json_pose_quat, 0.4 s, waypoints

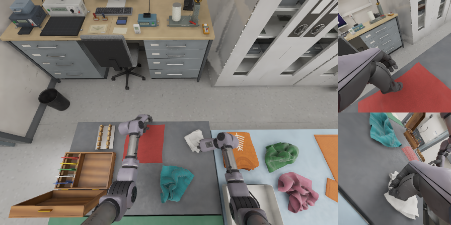R 364 -232 817, 20 8 -98, -22 97 4, 0, tips 15 35 125, 21 50 125, 5 49 125, -12 43 56, -28 40 51. L 528 128 862, -8 -28 -96, -97 25 1, 40, tips 15 -19 124, 23 -74 125, 5 -74 125, -11 -40 67, -27 -38 59. Base. Camera 220 -2 1737, 41 -1 -91, -3 -100 0
{"right": {"position": [0.364, -0.232, 0.817], "rotation": [0.103, -0.108, 0.988, 0.030], "gripper": 0.000, "thumb": [0.015, 0.035, 0.125], "index": [0.021, 0.050, 0.125], "middle": [0.005, 0.049, 0.125], "ring": [-0.012, 0.043, 0.056], "little": [-0.028, 0.040, 0.051]}, "left": {"position": [0.528, 0.128, 0.862], "rotation": [0.118, 0.606, -0.782, 0.085], "gripper": 0.040, "thumb": [0.015, -0.019, 0.124], "index": [0.023, -0.074, 0.125], "middle": [0.005, -0.074, 0.125], "ring": [-0.011, -0.040, 0.067], "little": [-0.027, -0.038, 0.059]}, "base": [0.000, 0.000, 0.000]}

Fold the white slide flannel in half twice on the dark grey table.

{"right": {"position": [0.364, -0.232, 0.831], "rotation": [0.095, -0.105, 0.989, 0.029], "thumb": [0.018, 0.063, 0.113], "index": [0.020, 0.034, 0.119], "middle": [0.005, 0.037, 0.118], "little": [-0.027, 0.039, 0.051]}, "left": {"rotation": [0.121, 0.606, -0.782, 0.084], "thumb": [0.016, -0.020, 0.124], "ring": [-0.011, -0.040, 0.065], "little": [-0.027, -0.038, 0.058]}}
